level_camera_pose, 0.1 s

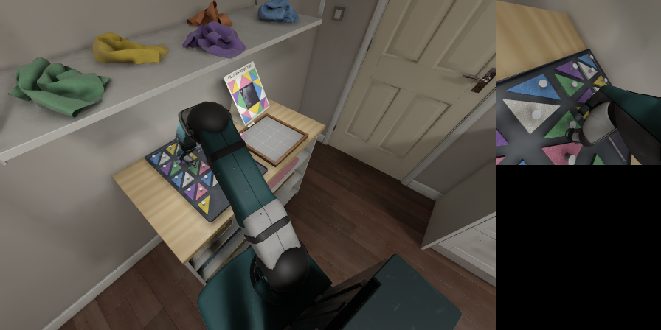R -273 733 629, 29 96 0, -78 24 58, 10, tips 15 29 124, 15 64 125, 7 43 74. Base. Camera 769, 0 76 65, 100 0 0
R432683407529596500422524558010t500500500i500500500m500500500 B500500500

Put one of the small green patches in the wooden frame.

R432684407529596500422524558004t500504500i500496500
